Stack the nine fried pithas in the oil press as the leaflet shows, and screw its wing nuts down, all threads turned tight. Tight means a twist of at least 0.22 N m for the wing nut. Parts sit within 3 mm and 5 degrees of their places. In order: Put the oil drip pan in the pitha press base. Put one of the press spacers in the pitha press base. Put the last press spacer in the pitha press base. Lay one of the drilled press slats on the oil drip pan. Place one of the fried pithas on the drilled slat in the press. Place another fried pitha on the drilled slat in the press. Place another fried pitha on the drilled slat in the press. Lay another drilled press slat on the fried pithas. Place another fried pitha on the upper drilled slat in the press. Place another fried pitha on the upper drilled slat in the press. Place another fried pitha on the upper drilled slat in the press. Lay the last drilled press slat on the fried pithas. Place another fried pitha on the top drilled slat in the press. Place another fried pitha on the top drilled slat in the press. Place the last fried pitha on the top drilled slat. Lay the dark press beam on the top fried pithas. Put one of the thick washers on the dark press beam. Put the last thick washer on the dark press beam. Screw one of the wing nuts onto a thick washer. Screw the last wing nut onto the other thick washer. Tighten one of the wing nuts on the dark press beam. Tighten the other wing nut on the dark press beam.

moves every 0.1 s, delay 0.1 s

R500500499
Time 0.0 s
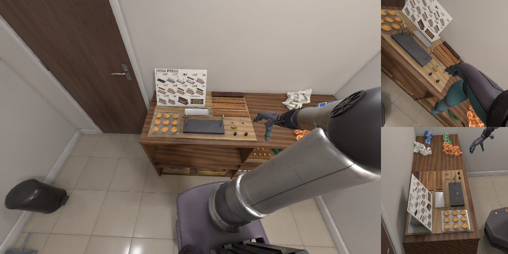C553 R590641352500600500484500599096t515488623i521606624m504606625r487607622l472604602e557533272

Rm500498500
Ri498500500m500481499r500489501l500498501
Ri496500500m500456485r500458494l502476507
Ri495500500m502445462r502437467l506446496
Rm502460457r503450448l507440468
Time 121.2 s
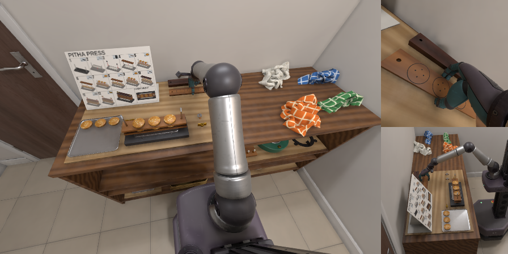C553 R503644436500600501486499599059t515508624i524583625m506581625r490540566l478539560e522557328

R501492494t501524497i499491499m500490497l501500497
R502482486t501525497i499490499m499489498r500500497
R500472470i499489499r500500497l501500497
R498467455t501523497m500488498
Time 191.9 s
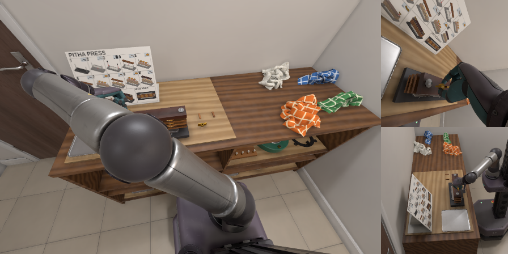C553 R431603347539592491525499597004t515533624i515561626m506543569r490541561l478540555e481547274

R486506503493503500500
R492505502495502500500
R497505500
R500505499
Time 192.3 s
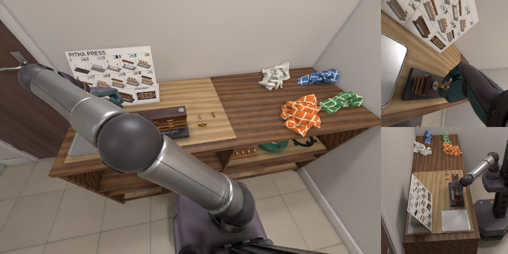C553 R427605348539590482528507596004t515533624i515561626m506543569r490541561l478540555e475552279

R501506499
hold
hold
hold
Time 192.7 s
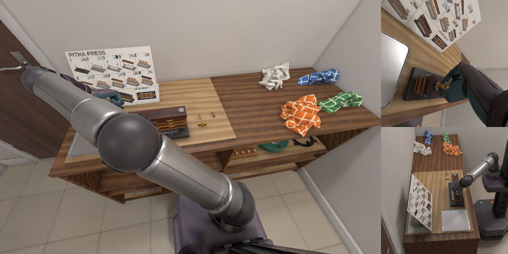C553 R426607348539590482528507596004t515533624i515561626m506543569r490541561l478540555e475553280

hold
R502501499
R503502499
R503503499
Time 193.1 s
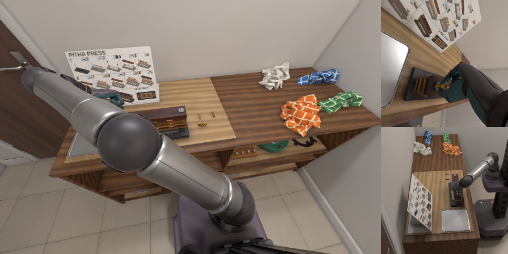C553 R426607348539590482528507596004t515533624i515561626m506543569r490541561l478540555e475553280

R502503500
hold
R503501499501500501500t499503499i500497499
R508497495503501507500t500501500i500499500
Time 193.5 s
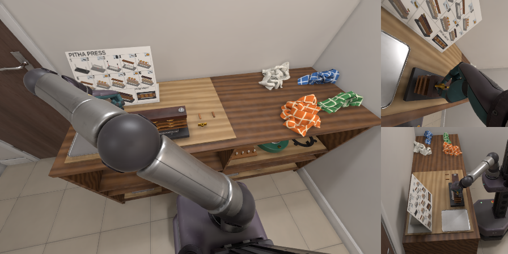C553 R427608348539590482528507596004t516532624i515560625m506543569r490541561l478540555e475553280

R514494489506501514500t500499500i500501500
R517493477509501519500t500497500i499504500
R513494468510501521500t500495500i499505500
R500497465510501521500t500485500i500515499m500500502r500500502l500500502
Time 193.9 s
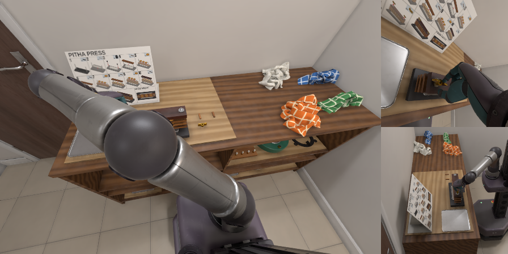C553 R430607344524596489528504596009t516530625i515566626m506543569r490541561l478540555e483545274

R487499469509501521500i501514499m500499503l500499503
R476500482507500516500i501511498m500499503r500500502
R471499496505500510500t499496500m500501503r500500502l501499502
R476499514i501500500m500501503r500500502
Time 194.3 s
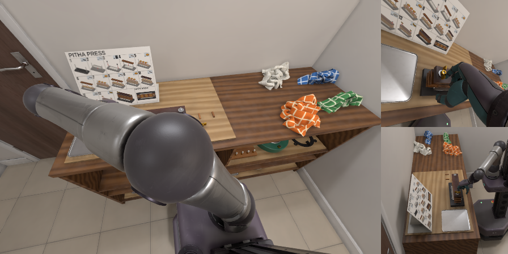C553 R424607336503600499529501596030t516517625i513582624m506542572r490541563l478539558e494538267

R484499526i503499501r500500502l500500501
R501500531l500500501
R516500528i501500501r500499501
R527500515t500501500
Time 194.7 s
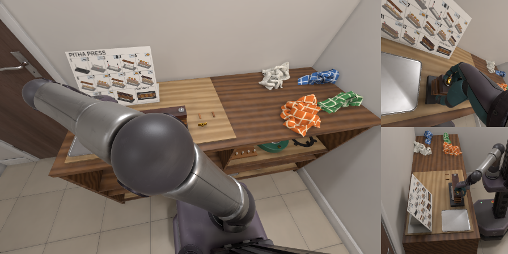C553 R420607343500600500529500596030t515516625i516579625m506543574r490541565l479539559e490541269

R532500502i500501500
R528499486
R519499475i499501500
R503499470
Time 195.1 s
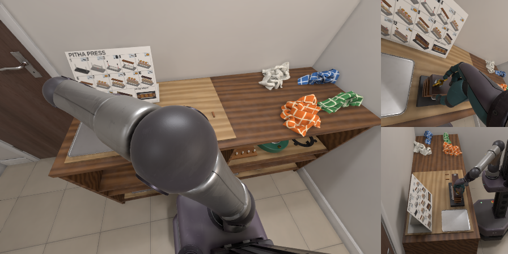C553 R429607343500600500528500596030t515516625i517579625m506543574r490540566l479539560e496537268

R490500471i498498500
R477500481i499496500
R471500493i499494500
R473500509i500493500
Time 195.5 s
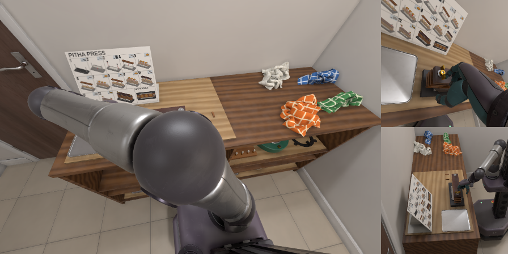C553 R425607335500600500529500596031t515516625i514582625m506543574r490540566l479539560e497537266

R480500521i501493500
R494500529i502497500
R509500530
R523499521i501502500
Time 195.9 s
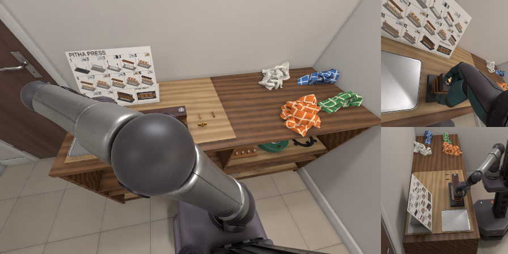C553 R420607342500600500529500596026t515516625i515573625m507543574r490540566l479539560e490541269

R531499509i500504500
R530499493i500505500
R524500480i499506500
R510500471e515493486
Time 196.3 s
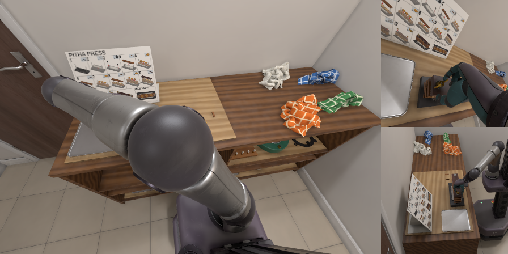C553 R428607344500600500528500596028t515517625i516576625m507543574r490540566l479539560e495538269

R497500469i499501500
R482499476
R474500487i500496500
R471500502
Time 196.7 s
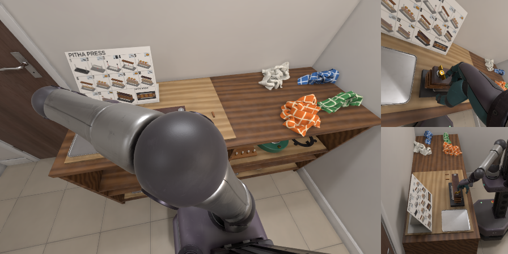C553 R427607336500600500529500596031t515517625i514582625m507543574r490540566l479539560e498536265

R475500515i501494500
R487500526i501495500
R501500531i501498500
R517500526
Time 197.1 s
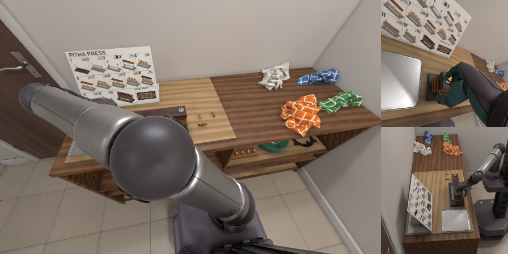C553 R420607342501600500529500596027t515517625i515573625m507543574r490540566l479539560e489541269

R527499516i501503501
R531499500i500504501
R528499486i500505501
R517500475i499505500
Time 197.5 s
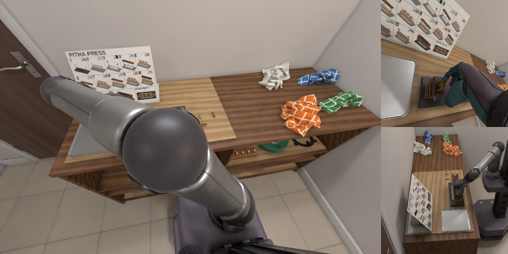C553 R427607345500600500528500596027t515517625i516575626m507543574r490540566l479539560e493539269

R505500469
R489500472
R477500480i499497500
R471500495i499495500
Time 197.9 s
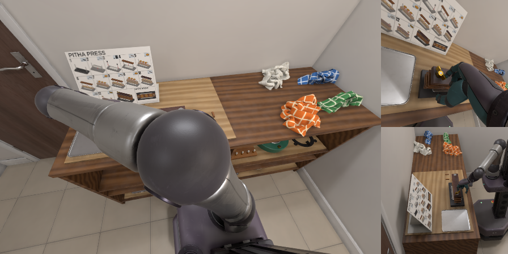C553 R428608336500600500528500596031t515517625i515583626m507543574r490540566l479539560e498536266

R472500509i500494500
R481499522i501493500
R493500530i502496500
R508499528
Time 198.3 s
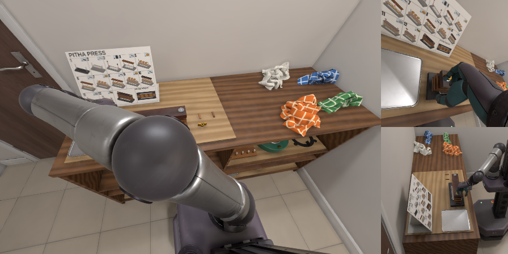C553 R419608339500600500529500596027t515517625i514574625m507543574r490540566l479539560e490540267

R519500521i501502500
R523499509i500504500
R522500501i500505500
R515499497i500505500
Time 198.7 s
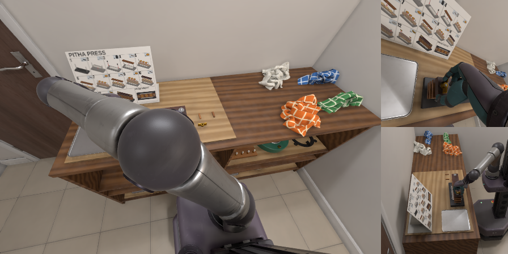C553 R425608346500600500528500596027t515517625i516574625m507543574r490540566l479539560e493539269

Ri499505500
Ri499504500
hold
Ri499502500
R502497499
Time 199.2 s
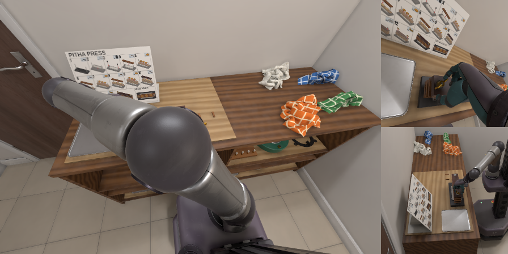C553 R427608345500600500528500596029t515517625i516579625m507543574r490540566l479539560e494538269

R502485499500499500500i499500500
R506472500500498500500t500506500i499495500
R522465503500495500500t500505500i500488500
R540467507500492500500t500505500
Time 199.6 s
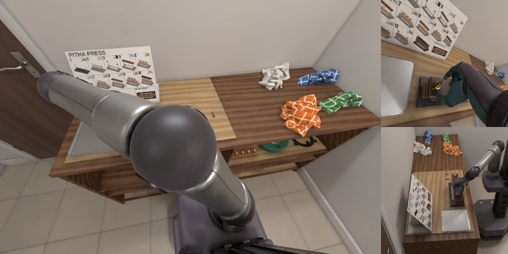C553 R428602345500600500527500596026t515519625i515577625m507543574r490540566l479539560e496537269

R556475511500490500500t500505500i500495500
R564484513500490500500t500502500i500499500
R568493513500491500500t500505499i500496499m500500498r500501498l500500498
R568499512500491500500t500502499i500498499m499500500r500501500l501500500
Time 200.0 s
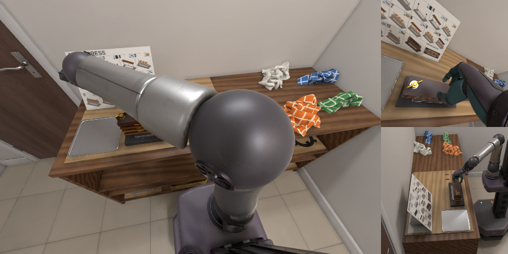C553 R446594349500600500516500599017t515524625i515569625m507543574r490540566l479539560e512532268

R568504512500491500500t500504499i500496499m500500498r500500499l500500499
R568507512500491500500t500501500i500499500m500500501r500500501l500500501
R568511513500492500500t500503500i500498500m500500498r500500499l500500499
R567515513500492500500m500500497r500500497l500501498
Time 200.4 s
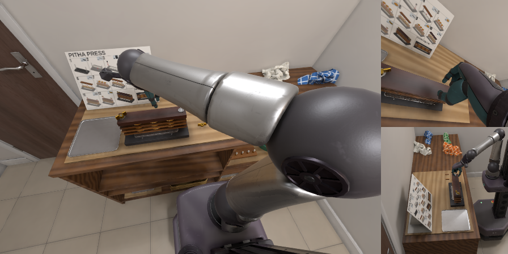C553 R469596353500600500505500600012t515527624i515566625m506543573r490540565l478539559e532529266

R565520512500492500500t500498501i500502501m500500501r500500501l500500501e542505491
R564524512500492500500
R561530511500492500500t500497500l500500501
R558535511500492500500l501500500
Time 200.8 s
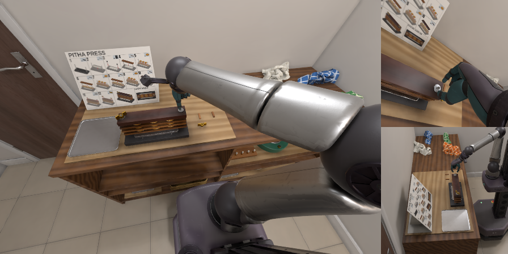C553 R492603358500600500495500600014t515527625i516567626m506543573r490540566l478539560e547530262

R553542510500493500500e504501494
R547546509501493500500
R536547507501494500500
R526545505500495500500e483496513
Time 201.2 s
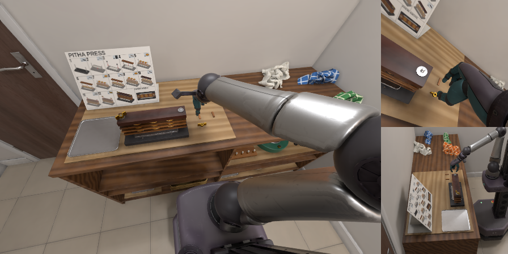C553 R511620361499600500486500599015t515526624i516568626m506543574r490540566l479539559e549531260

R518542503500496500500e480496518
R512535502e481497518
R508528501501498499500e487498516
R505522501e496500516
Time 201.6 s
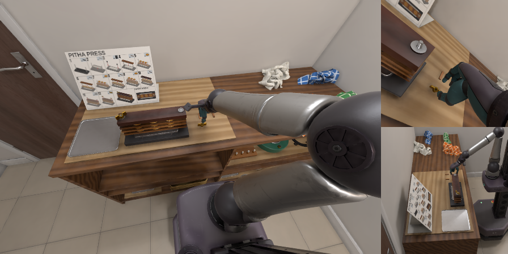C553 R515632362499600499482501598015t515526624i516568626m506543574r490540566l479539559e544530265

R503515500e501501512
Re501500507
R501502499500500500500
hold
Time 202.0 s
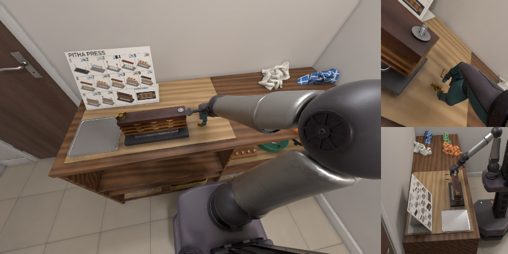C553 R516637362500600500481500598015t515526624i516568626m506543574r490540566l479539559e544530269

hold
R500506500
R500513500500501500500
R500518500
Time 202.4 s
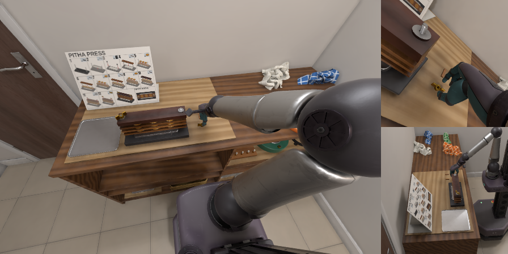C553 R516638362500600500481500598015t515526624i516568626m506543574r490540566l479539559e544530270

R500517500500502500500
R500512500
R500507501
hold
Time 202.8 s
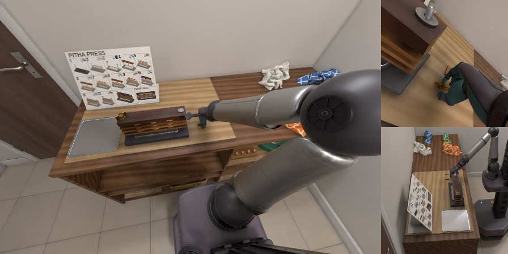C553 R516643362500600499483501598015t515526624i516568626m506543574r490540566l479539559e548531276

Rt500505500i500495500
R500500499e504502500
R501501499i500494500e505502501
R501501499t500504500i500494500
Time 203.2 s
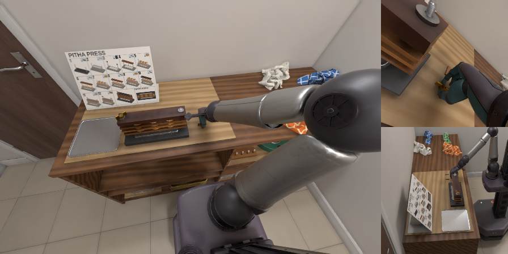C553 R516644363500600500483500598009t515530624i516563626m506543574r490540566l479539559e551532277

Ri500498499
Rt500499500i500497499
Rt500503499i501494498m500500499r500500499l500500499
Rm500500497r500500497l500500498
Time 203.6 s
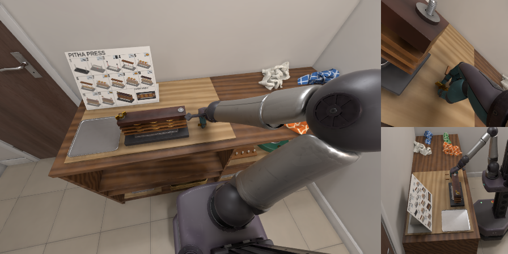C553 R516644363500600500483500599007t515530624i515561625m506543574r490540566l479539559e552532278

R500498499t500504499l500500497
R500490499i500497499m500500497r500500497
R501480500m500500497l500501498e507499484
R501470500r500501498e507499477
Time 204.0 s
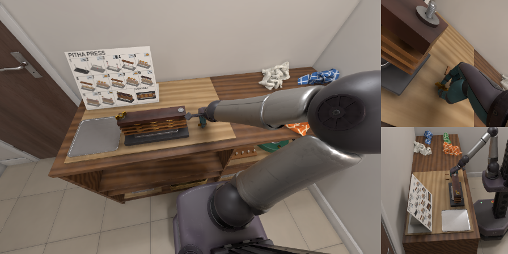C553 R516642362500600500483500598006t515531624i516560625m506544570r490540562l479539556e552532277

R501466500e505499474
R500468499e503499477
R500474499e502499482
R500484499e502500489
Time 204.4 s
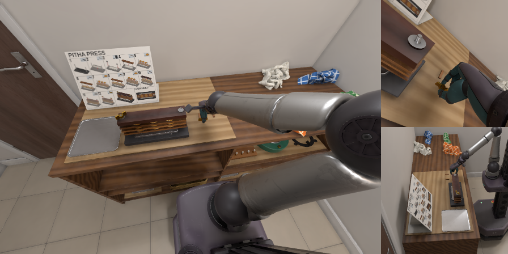C553 R516632363500600500483500599006t515531624i516560625m507544569r490541561l479540555e554532269

Re501500495
hold
hold
hold
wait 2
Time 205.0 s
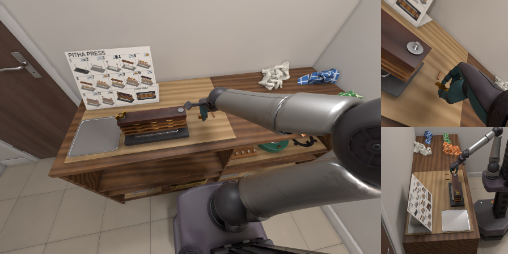C553 R516629363500600500483500598006t515531624i516560625m507544569r490541561l479540555e554532266

R500500500
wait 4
R500499499
R501497500
R502495501
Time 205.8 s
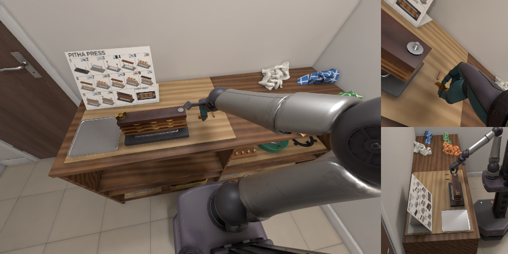C553 R516629363500600500483500598006t515531624i516560625m507544569r490541561l479540555e554532267

R503492502500499500500e503501497
R503489502500498500500e503500496
R504486503e501500494
R504484503500498501500e500499493
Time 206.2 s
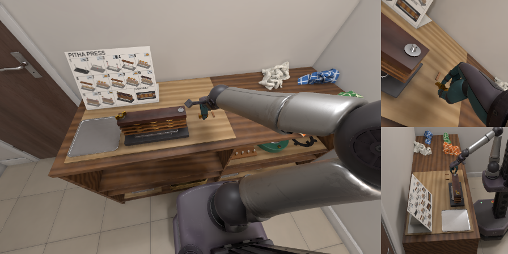C553 R516626363500600500481500598006t515531624i516560625m507544569r490541561l479540555e555532265

R505484503500497500500e496499492
R504484503500497500500e493498492
R504484503500497500500e489498492
R503485503500497500500e486497492
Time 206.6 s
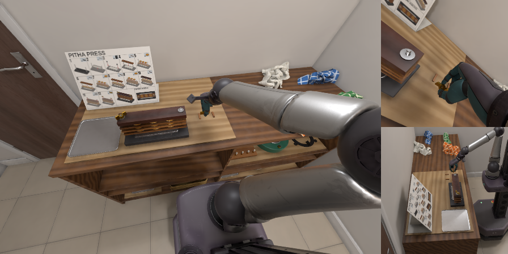C553 R518622365500600500479500598006t515531624i516560625m507544569r490541561l479540555e554532263

R502486502500496500500e483497493
R501488502500496500500e481496494
R500489502500496500500e481497495
R500491501500496500500e481497496
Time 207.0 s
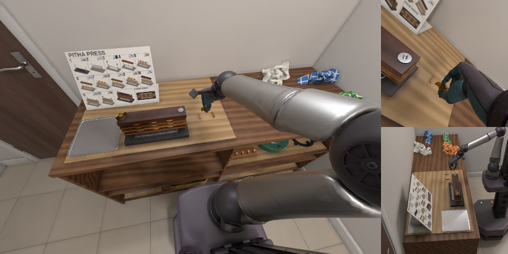C553 R518617366500600500475500597006t515531624i516560625m507544569r490541561l479540555e549531261

R500492501500495501500e482498497
R500493501500495501500e483498498
R499494501500495500500e484498500
R498495501500495500500e485498501
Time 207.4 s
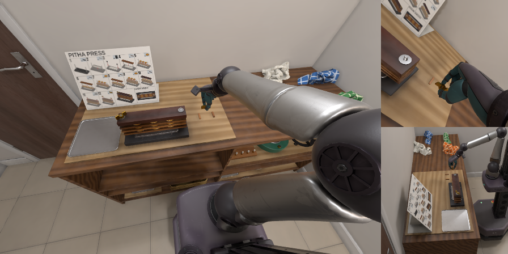C553 R518614366500600500470500595006t515531624i516560625m507544569r490541561l479540555e542530260

R497496501500494500500e486498502
R497497501500494500500e487499503
R496498501500493500500
R496499502500493500500
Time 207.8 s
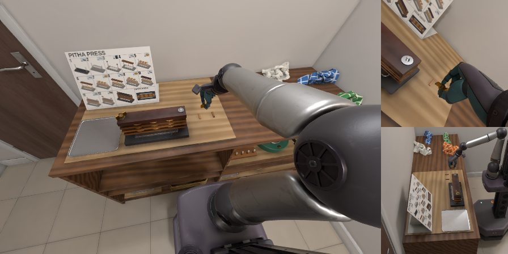C553 R517613367500600500463500593006t515531624i516560625m507544569r490541561l479540555e537529260

R495500502500492501500e490500506
R495501502500492501500e490500507
R495501501500491501500e491500507
R494502501500490500500
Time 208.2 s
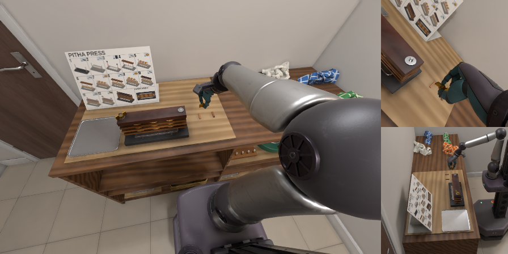C553 R516612368500600500455500589006t515531624i516560625m507544569r490541561l479540555e534529262

R494502502500490500500
R493503502500490500500
R493503502500490500500
R493502502500489500500e501500510
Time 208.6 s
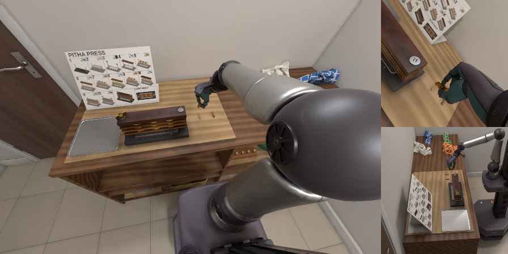C553 R513613368500600499445501583006t515531624i516560625m507544569r490541561l479540555e532529265

R494501502500489500500e503500511
R494500502500488501500e506500512
R493499503500487501500e508500513
R492498502500487501500e509501512
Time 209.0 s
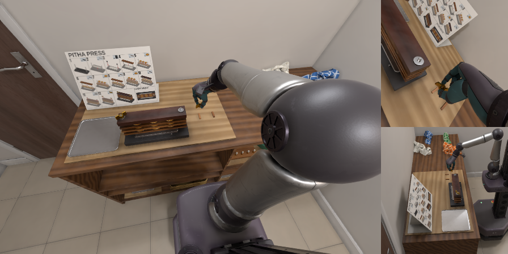C553 R510614369500600499433501575006t515531624i516560625m507544569r490541561l479540555e533529270

R492496503500488501500e509501511
R493494502500489500500e510501510
R494493503500489500500e512501510
R495491502501489500500e514501509
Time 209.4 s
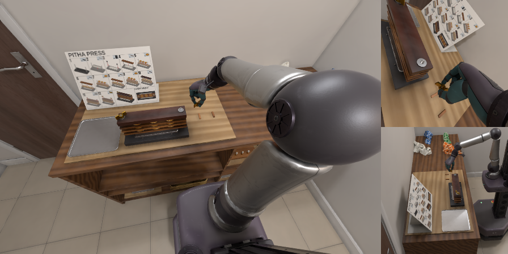C553 R508613370500600499424500566006t515531624i516560625m507544569r490541561l479540555e536530273

R496489502500489501500e515502509
R496486502500489501500e515502509
R497484503500490500500e516503509
R497483503500490500500e516503508
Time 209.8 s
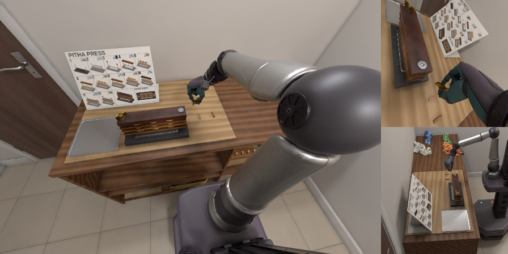C553 R506609371500600500416500554006t515531624i516560625m507544569r490541561l479540555e542530277

R499482502500491500500e517504508
R499481501500491500500e516504507
R500481501500492500500e515504506
R500481501500493500500e514503506
